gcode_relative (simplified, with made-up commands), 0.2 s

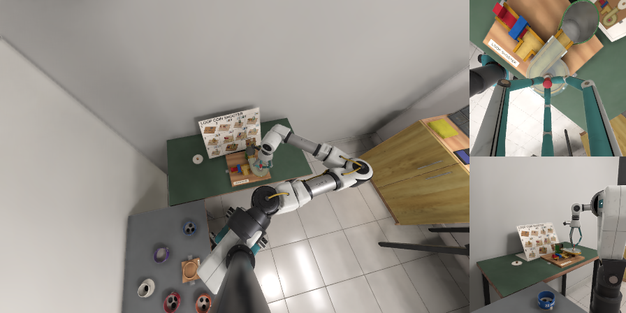R 183 -452 117, 1 1 -100, -38 -92 -1, 16, tips 0 -15 199, 12 7 199, -12 6 199. Base. Head -48 64. Camera 50 -57 1048, 29 -32 -90, -74 -67 0

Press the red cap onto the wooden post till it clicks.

G91 G1 X-1.7 Y-0.7 Z-5.3 A-0.1 B0.2 C0.0 S1.8
